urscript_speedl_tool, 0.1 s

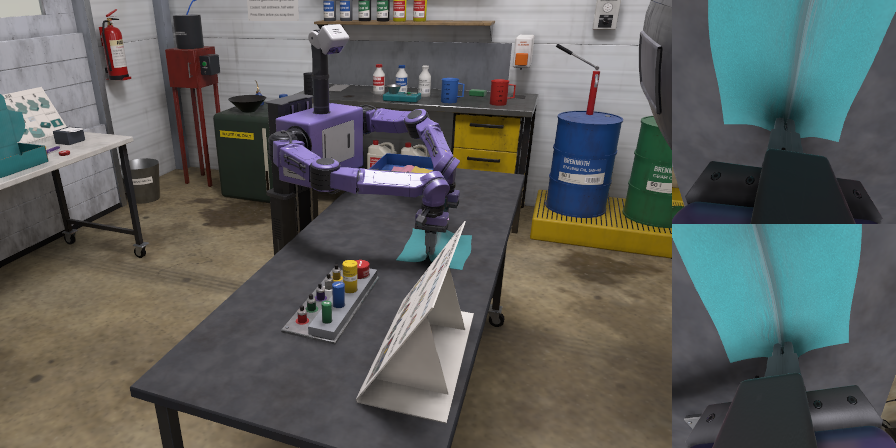R 281 772 1556, 0 100 0, 94 0 -35, 3. L 352 771 1744, 0 100 0, -94 0 35, 3. Base. Camera 817, -1 40 92, 100 2 0

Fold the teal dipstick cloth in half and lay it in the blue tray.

speedl(in_tool([-0.001, -0.008, -0.147, 0.00, 0.00, 0.00]), a=5) # right
rq_move(241) # right
speedl(in_tool([0.000, 0.006, -0.149, 0.01, 0.00, 0.04]), a=5) # left
rq_move(242) # left
set_base([0.000, 0.000, 0.00])
